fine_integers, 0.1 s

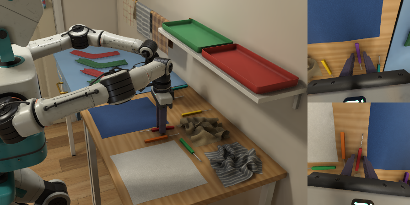R 564 -113 795, 0 0 -100, 14 99 0, 31. L 674 87 798, 31 1 -95, -5 100 0, 32. Base. Camera 96 -1138 1554, 34 80 -50, 92 -39 0
56412,-11333,79542,2229,31318,40,3149,67435,8653,79841,-667,28221,98,3170,0,0,0

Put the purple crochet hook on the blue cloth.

56412,-11333,79242,2233,31319,44,3149,67435,8653,79641,-669,28223,93,3170,-13,1,-4
